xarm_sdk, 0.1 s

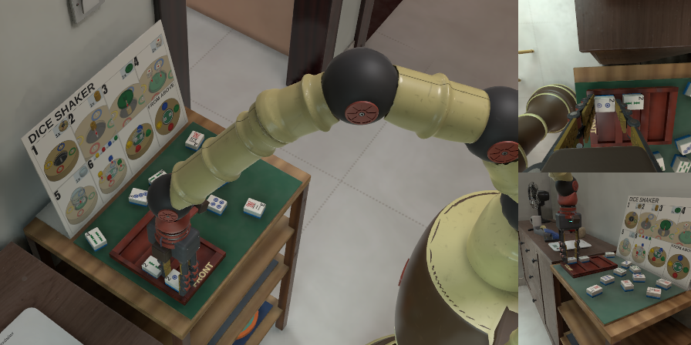R 618 250 54, 1 0 -100, 99 -15 0, 41. Camera 197 887 1396, 23 -56 -79, -90 -42 4
arm.set_servo_cartesian([618.0, 249.6, 54.3, 179.7, -0.2, 81.2])
arm.set_gripper_position(264)

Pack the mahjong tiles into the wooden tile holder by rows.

arm.set_servo_cartesian([618.4, 250.0, 49.6, 179.7, -0.2, 81.2])
arm.set_gripper_position(228)
